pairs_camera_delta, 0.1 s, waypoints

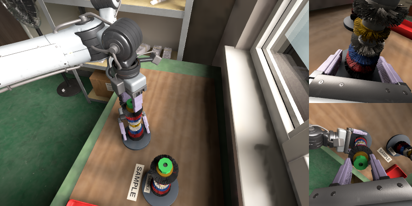R -73 -2 484, -2 64 77, 70 56 -45, 45. L -76 131 636, 29 94 -18, -94 25 -23, 88. Base. Camera 615, 2 -64 -77

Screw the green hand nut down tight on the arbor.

R: position x=-2 y=+0 z=+0 rotation rx=+1.5 ry=-33.2 rz=-39.5 | L: position x=-3 y=+2 z=+11 rotation rx=+1.9 ry=-0.5 rz=+0.5 grip=-1 | base forward=+0 left=+0 turn_left=+0.0
